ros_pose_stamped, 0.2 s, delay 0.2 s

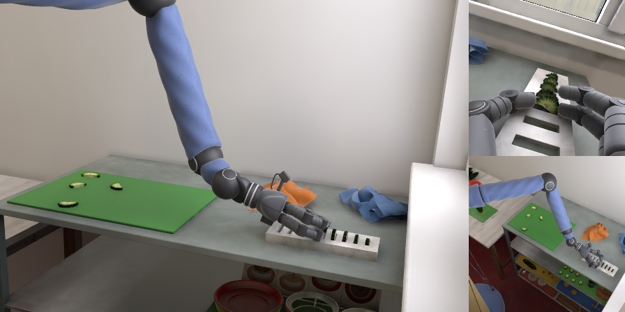R -247 -1110 42, -69 -66 -30, -72 66 19, 32, tips 0 -27 158, 15 25 159, -15 28 160. Base. Camera -1106 -301 515, 82 -51 -26, -52 -85 5
pose: {position: {x: -0.2474, y: -1.1101, z: 0.0418}, orientation: {x: 0.376, y: -0.714, z: 0.166, w: 0.567}}
gripper: {position: 0.0316}
thumb: {thumb_x: 0.0000, thumb_y: -0.0274, thumb_z: 0.1582}
index: {index_x: 0.0152, index_y: 0.0254, index_z: 0.1593}
middle: {middle_x: -0.0152, middle_y: 0.0281, middle_z: 0.1595}
base: {forward: 0.0000, left: 0.0000, turn_left: 0.000}

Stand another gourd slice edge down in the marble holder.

pose: {position: {x: -0.2457, y: -1.1080, z: 0.0401}, orientation: {x: 0.376, y: -0.714, z: 0.166, w: 0.567}}
gripper: {position: 0.0287}
thumb: {thumb_x: 0.0000, thumb_y: -0.0258, thumb_z: 0.1577}
index: {index_x: 0.0152, index_y: 0.0253, index_z: 0.1594}
middle: {middle_x: -0.0152, middle_y: 0.0265, middle_z: 0.1588}
